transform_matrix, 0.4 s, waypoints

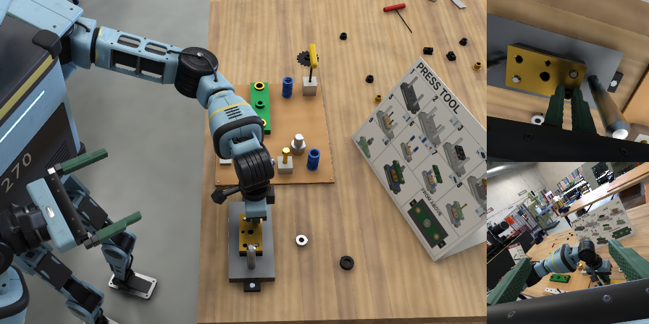R 410 -86 454, 56 83 -9, 77 -55 -33, 110. L 561 142 67, 2 0 -100, -42 91 0, 12. Base. Camera 771 -382 1102, -24 52 -82, 93 38 -3
right matrix: 0.321 0.767 0.555 0.410 -0.109 -0.552 0.827 -0.086 0.941 -0.326 -0.094 0.454; gripper: 0.110
left matrix: -0.906 -0.424 0.016 0.561 -0.424 0.906 0.003 0.142 -0.016 -0.004 -1.000 0.067; gripper: 0.012
base: 0.000 0.000 0.000

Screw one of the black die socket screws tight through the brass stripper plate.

right matrix: 0.323 0.766 0.556 0.410 -0.110 -0.554 0.826 -0.087 0.940 -0.328 -0.095 0.455
left matrix: -0.898 0.439 0.013 0.561 0.439 0.898 0.006 0.142 -0.009 0.011 -1.000 0.066; gripper: 0.000
